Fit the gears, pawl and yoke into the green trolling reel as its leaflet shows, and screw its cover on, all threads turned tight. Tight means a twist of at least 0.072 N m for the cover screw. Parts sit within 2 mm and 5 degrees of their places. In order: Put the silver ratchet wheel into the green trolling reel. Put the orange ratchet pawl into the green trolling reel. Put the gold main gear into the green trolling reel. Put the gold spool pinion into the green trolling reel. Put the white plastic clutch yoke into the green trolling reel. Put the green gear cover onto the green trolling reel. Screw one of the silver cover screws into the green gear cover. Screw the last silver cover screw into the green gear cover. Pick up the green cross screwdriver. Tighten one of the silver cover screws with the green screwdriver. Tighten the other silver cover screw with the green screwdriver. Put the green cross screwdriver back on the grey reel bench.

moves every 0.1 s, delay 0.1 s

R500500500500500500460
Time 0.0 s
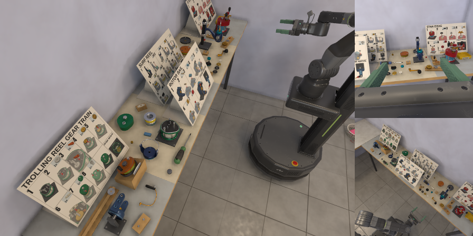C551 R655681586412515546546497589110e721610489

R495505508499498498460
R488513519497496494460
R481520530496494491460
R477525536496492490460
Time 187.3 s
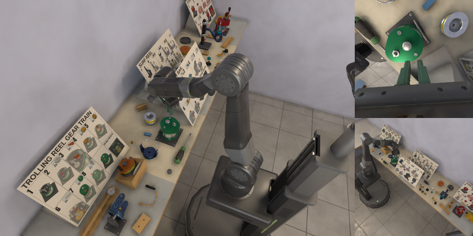C551 R490720441509600501437505577014e538611384

R507500502499473488500
R507500504499472489500
R508499505499472489500
R508498507498473489500
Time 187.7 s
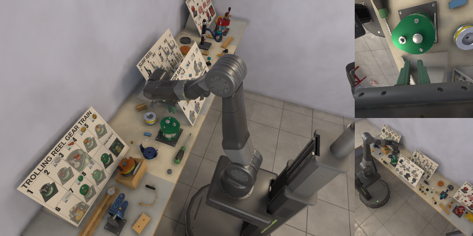C551 R493720443525597506412520544014e534613385

R508497508498473490500
R510496509498472491500
R511495507498472490500
R511494505497473489500
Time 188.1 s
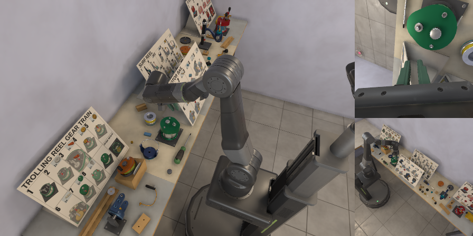C551 R497718447536592517407537498014e533613385

R512492503496473489500
R512492501495473488500
R512492499495474488500
R511494498496476488500
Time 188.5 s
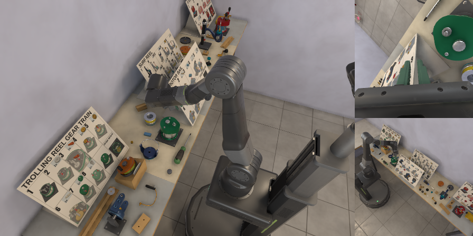C551 R502715447542587526421549463014e534612384

R511495498496478489500
R508497498496482491500
R506499498497486493500
R504500499498492496500
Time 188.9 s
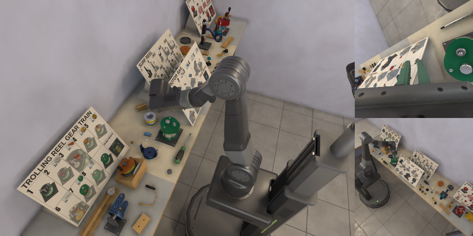C551 R506714447546582535448557437014e536611381

hold
hold
hold
B500504500
B500515500
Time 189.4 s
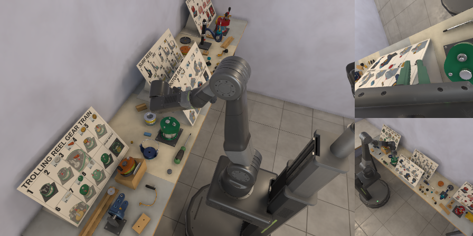C551 R506714447546581535450557435014e537611381

B501530500
B502543499
B502552499
B501555499
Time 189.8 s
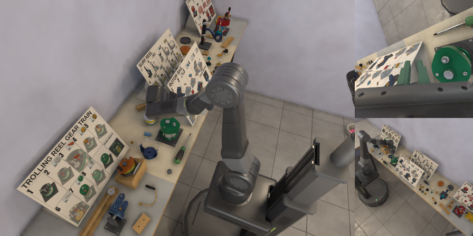C551 R501714436546582535449557435014e532611370

B501554499
B501548499
B501537500
B501523500
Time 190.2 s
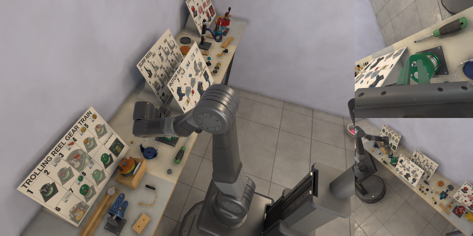C551 R492714414546581535449557435014e522611348

hold
hold
hold
hold
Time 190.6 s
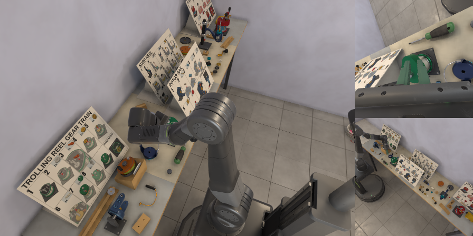C551 R489714410546581535449557435014e519611343

hold
hold
hold
R503503498498493497534
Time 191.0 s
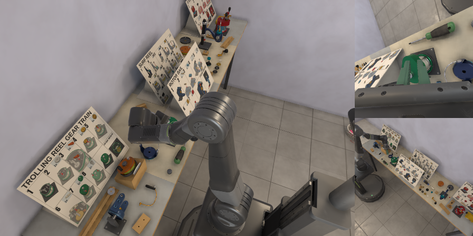C551 R489714409546581535449557435014e520611343

R506506497497486493500
R508508497496482490500
R509509496494478488500
R509510495494476487500
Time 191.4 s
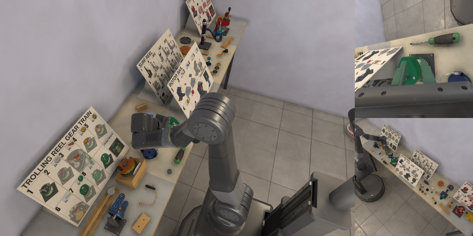C551 R492717408547578541472557423039e519611343

R509511495494475486500
R509512495493475486500
R509512495493475486500
R509512495494475485500
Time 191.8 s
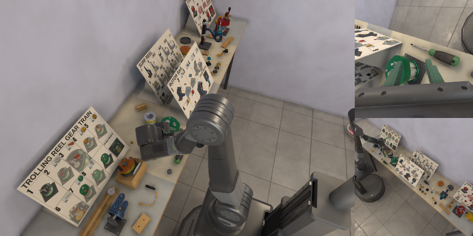C551 R495722406545573551516550415048e518611342

R508512494494476485500
R508511494493476486500
R508510495493475486500
R508509496494475485500
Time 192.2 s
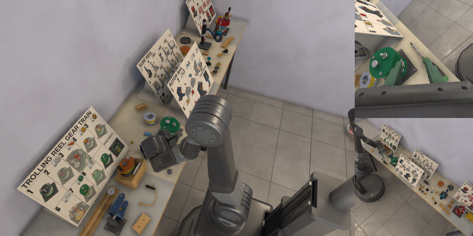C551 R499727404540569560557533425048e518611341

R507508495494476485500
R506509495494478486500
R505512495494480487500
R504516496495484490500
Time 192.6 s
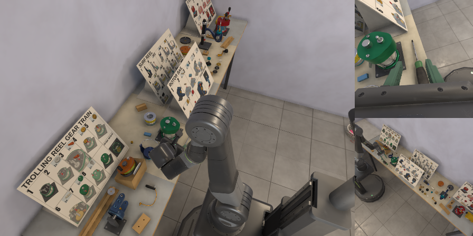C551 R502732402532567567587507452048e517612341

R502518497497489493500
R501512498499495497500
hold
R501499500500500500500
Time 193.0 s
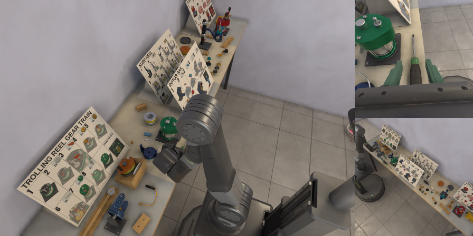C551 R502738401529567569592500461048e512614344

hold
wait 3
R501500500
R501500501
hold
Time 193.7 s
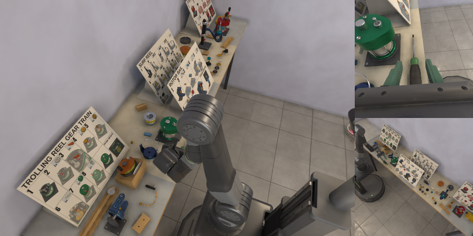C551 R503737401529567568592500461048e512614344

hold
hold
R502516504
R504531508
R503533508
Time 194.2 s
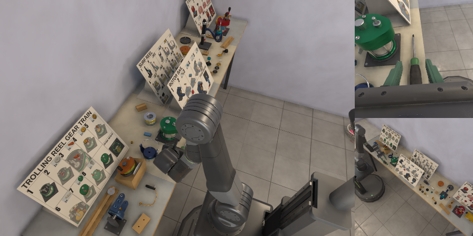C551 R503742402529567569592500461048e506618350

R502528504
R502519502
R501511501
R501506499
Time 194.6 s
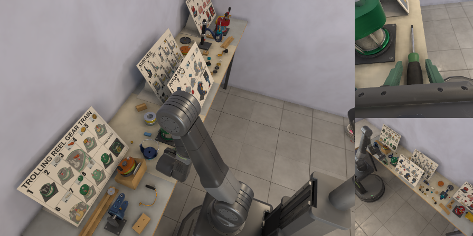C551 R504753405529567569592500461048e498624358

R501503499
R501501500
hold
hold
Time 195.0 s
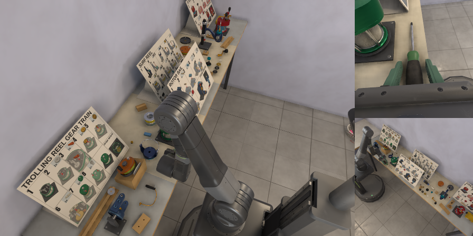C551 R504755405529567568592500461048e497626360

R500500499500500501460
R500500499500500500460
R501499500500500500460
hold
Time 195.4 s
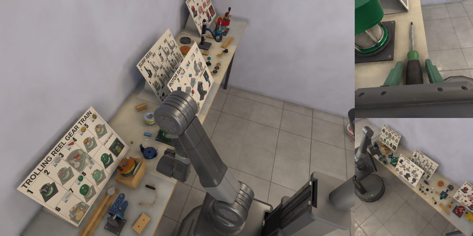C551 R504755405529567568592500461045e497626360

R501500499500500500460
R500500499500500500490
R500498499500500500490
R500490499500500500490
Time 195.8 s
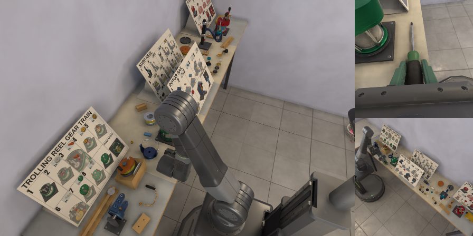C551 R504755405529567568592500461032e497626360

R501481500500501500500
R503471501500503502500
R503466503500506503500
R505468506499513506500
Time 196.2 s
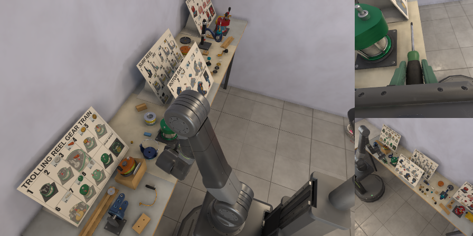C551 R505745405530568567591502458032e505619354

R506472507497518510500
R505475507495519512500
R504476506494519514500
R501474506493518515500
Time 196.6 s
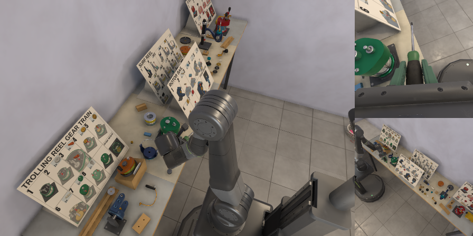C551 R507733408534577554575512435032e520611345

R499472507492517516500
R496471508491515517500
R492470508490513517500
R488468508488512518500
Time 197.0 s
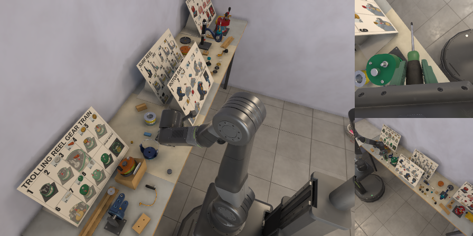C551 R506720411523591535553519417032e535607339

R485466507487511518500
R483465507487510518500
R481465506487510518500
R482465505486510518500
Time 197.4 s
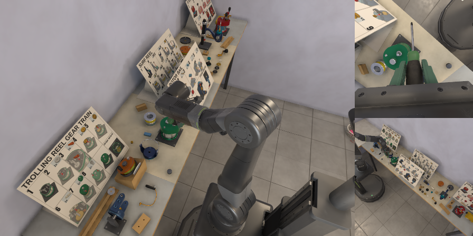C551 R499705415500599515533514407032e542606336

R483466505486510518500
R482471506486509519500
R481477508487506520500
R480484512490503522500
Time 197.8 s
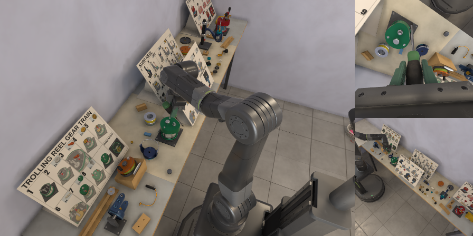C551 R490692418472596496517501401032e543606338

R480491515494502523500
R483504516498502521500
R488515515500502517500
R494518509500501510500
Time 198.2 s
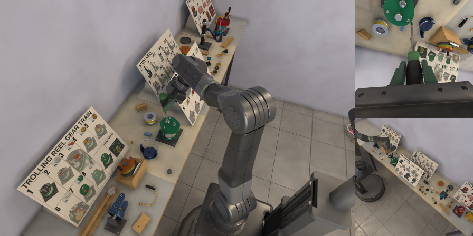C551 R482690425442581491515499401032e541607346

R499515502
R500510498
R500506498
hold
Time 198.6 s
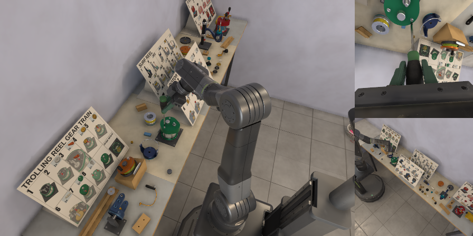C551 R481696426438578491514500401032e540608350

hold
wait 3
R500500498
hold
R500499498
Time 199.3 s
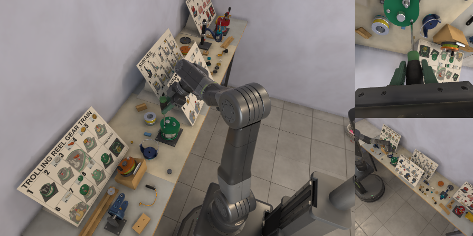C551 R481697426438578491514500401032e540608351

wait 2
R500500499
R499501498501500501500
R499502498
R500502499
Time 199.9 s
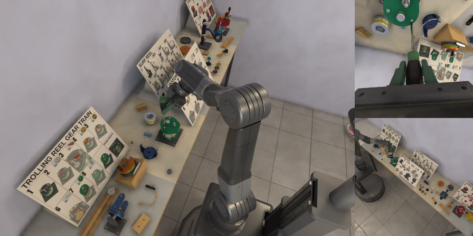C551 R481697426437578491514500401032e540608350

R501502499
R501502499
R500502499
hold
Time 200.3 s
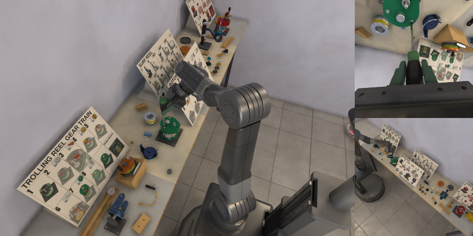C551 R481698426437577492514501401032e540608351

hold
R500501499500506500500
R500502499500513500500
R500502499501515500500
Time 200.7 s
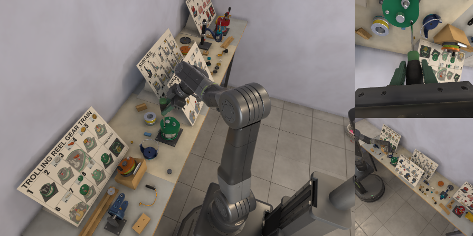C551 R481698426437577494510500401032e540608350

R500502500500515499500
R500502500499516499500
R500501500500516500500
R500501499500515500500
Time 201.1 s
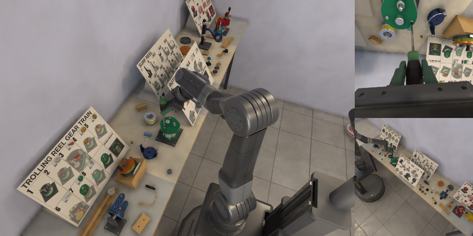C551 R481699426438577511483501401032e543607341

R500501500500515500500
R500501500500515500500
R500501500500515499500
R500501500499516499500
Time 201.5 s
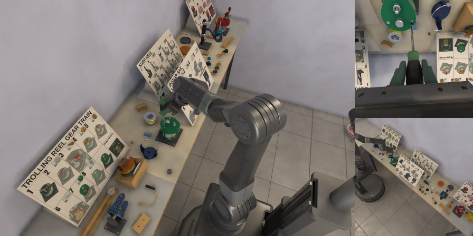C551 R481699426442577525461501408032e545606336

R501501500499516500500
R501501500500516500500
R500501500500516500500
R500501500500516500500
